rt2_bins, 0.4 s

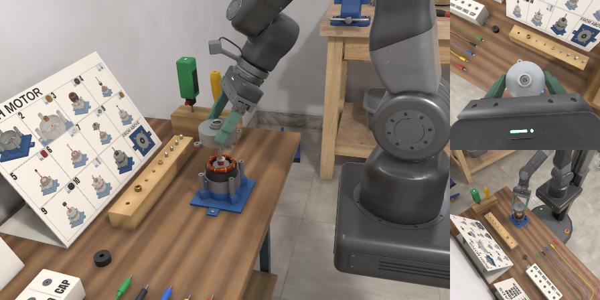R 427 -41 175, 50 28 -82, 48 -88 0, 79. Camera 178 674 579, 27 -81 -52, -96 -27 -7

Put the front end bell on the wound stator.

0 128 128 114 128 128 128 95
